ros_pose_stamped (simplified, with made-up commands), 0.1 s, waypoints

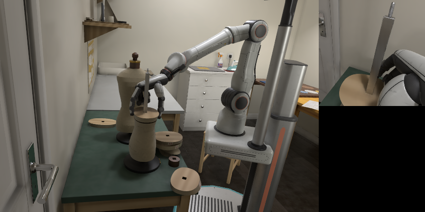R 463 334 248, -7 43 -90, 92 38 11, 64, tips 22 9 177, 22 126 178, 9 64 89, -14 61 80, -31 59 72. Base. Camera 232 1267 608, 17 -93 -32, -97 -21 8
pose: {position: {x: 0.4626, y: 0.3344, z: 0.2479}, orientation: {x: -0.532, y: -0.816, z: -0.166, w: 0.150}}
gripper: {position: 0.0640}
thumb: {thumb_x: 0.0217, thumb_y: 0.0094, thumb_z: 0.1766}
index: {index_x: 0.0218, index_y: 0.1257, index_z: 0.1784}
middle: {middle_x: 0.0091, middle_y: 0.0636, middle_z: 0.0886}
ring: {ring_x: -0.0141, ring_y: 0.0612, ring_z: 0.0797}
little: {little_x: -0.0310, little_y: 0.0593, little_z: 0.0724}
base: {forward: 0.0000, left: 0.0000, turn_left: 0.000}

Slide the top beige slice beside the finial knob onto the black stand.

pose: {position: {x: 0.4621, y: 0.3348, z: 0.2442}, orientation: {x: -0.533, y: -0.816, z: -0.166, w: 0.150}}
gripper: {position: 0.0482}
thumb: {thumb_x: 0.0244, thumb_y: 0.0501, thumb_z: 0.1719}
index: {index_x: 0.0248, index_y: 0.0839, index_z: 0.1734}
middle: {middle_x: 0.0091, middle_y: 0.0628, middle_z: 0.0891}
ring: {ring_x: -0.0143, ring_y: 0.0616, ring_z: 0.0794}
little: {little_x: -0.0302, little_y: 0.0587, little_z: 0.0734}
base: {forward: 0.0002, left: -0.0003, turn_left: 0.000}
